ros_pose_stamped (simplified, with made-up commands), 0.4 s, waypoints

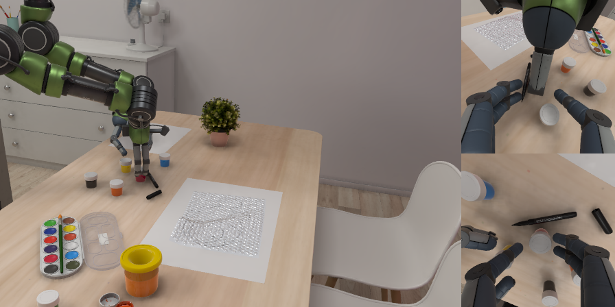R 423 92 47, -5 7 -100, 54 -84 -8, 47, tips 0 -33 145, 12 31 147, -12 32 147. L 390 136 77, 50 -60 -62, -76 -65 1, 50, tips 0 34 146, 12 -33 147, -12 -33 147. Camera 909 -950 569, -19 91 -38, 97 23 6
right_pose: {position: {x: 0.4231, y: 0.0921, z: 0.0470}, orientation: {x: -0.959, y: -0.281, z: 0.012, w: 0.040}}
right_gripper: {position: 0.0471}
right_thumb: {thumb_x: 0.0000, thumb_y: -0.0327, thumb_z: 0.1452}
right_index: {index_x: 0.0115, index_y: 0.0314, index_z: 0.1466}
right_middle: {middle_x: -0.0115, middle_y: 0.0316, middle_z: 0.1469}
left_pose: {position: {x: 0.3900, y: 0.1361, z: 0.0766}, orientation: {x: 0.817, y: -0.377, z: 0.394, w: 0.186}}
left_gripper: {position: 0.0503}
left_thumb: {thumb_x: 0.0000, thumb_y: 0.0343, thumb_z: 0.1457}
left_index: {index_x: 0.0115, index_y: -0.0328, index_z: 0.1470}
left_middle: {middle_x: -0.0115, middle_y: -0.0333, middle_z: 0.1470}

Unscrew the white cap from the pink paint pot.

right_pose: {position: {x: 0.4229, y: 0.0916, z: 0.0243}, orientation: {x: -0.959, y: -0.281, z: 0.012, w: 0.039}}
right_thumb: {thumb_x: 0.0000, thumb_y: -0.0328, thumb_z: 0.1452}
right_index: {index_x: 0.0115, index_y: 0.0315, index_z: 0.1465}
right_middle: {middle_x: -0.0115, middle_y: 0.0317, middle_z: 0.1469}
left_pose: {position: {x: 0.4077, y: 0.1198, z: 0.0600}, orientation: {x: 0.756, y: -0.490, z: 0.362, w: 0.240}}
left_index: {index_x: 0.0115, index_y: -0.0335, index_z: 0.1468}
left_middle: {middle_x: -0.0115, middle_y: -0.0335, middle_z: 0.1470}
